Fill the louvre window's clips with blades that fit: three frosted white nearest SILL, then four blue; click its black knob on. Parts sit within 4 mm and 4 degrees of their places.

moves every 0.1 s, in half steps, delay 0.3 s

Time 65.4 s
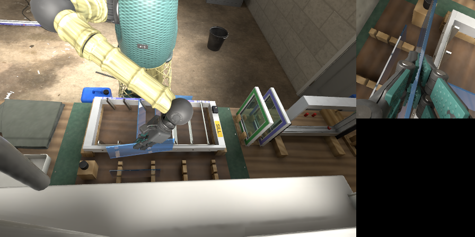C555 R484665333448583481473504596005e411578397

R465496541496466495500
R466498539495466493500
R466498539495466493500
R464498540496466495500
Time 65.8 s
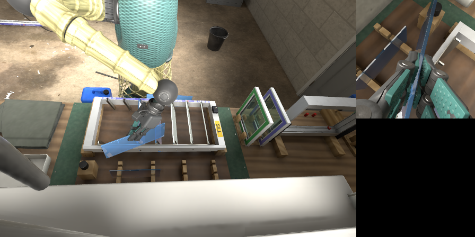C555 R476665341458583464448510585005e394572402

R466498539498466494500
R466498539497466493500
R465496537497466493500
R465496537497466493500
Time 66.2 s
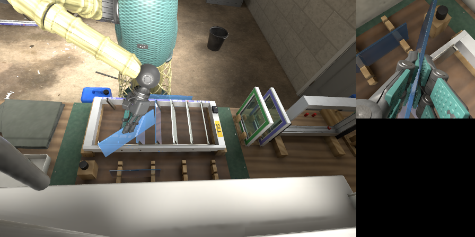C555 R468665350473583452428516568005e375570409

R466498539497466493500
R466500539499466492500e402530546
R465498537499464492500
R464498535499464492500
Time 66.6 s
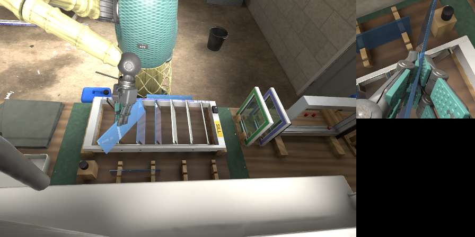C555 R460665358492583445414522546005e354572417

R466496534499466492500
R469498536502466493500
R468500534502466493500
R472504532499470492500
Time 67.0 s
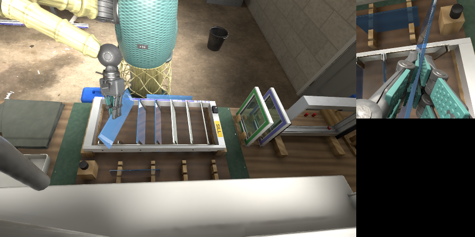C555 R453665366512582444406528521005e333580429

R483516524500478494500
R498528516501486497500
R507528506502492499500
R508520503
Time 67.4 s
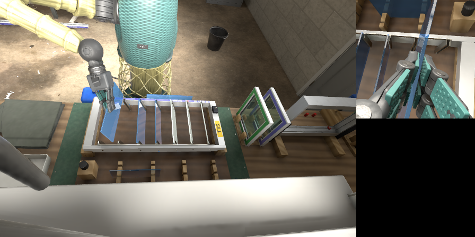C555 R446666373530581449406534498005e319588440

R503508503
R501502502
hold
hold
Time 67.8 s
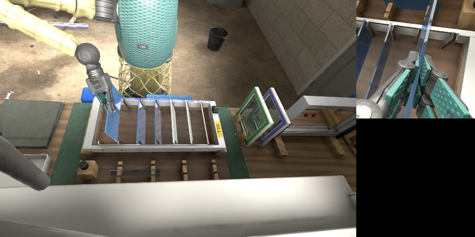C555 R447672375533581452406534493005e319590439

hold
hold
hold
R503498501
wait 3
R503506501499500498500
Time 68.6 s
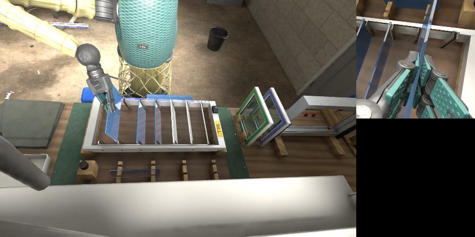C555 R447672375533581452406534493005e319590439

R507514502501500497500
R508516503
R507514502
R507514497
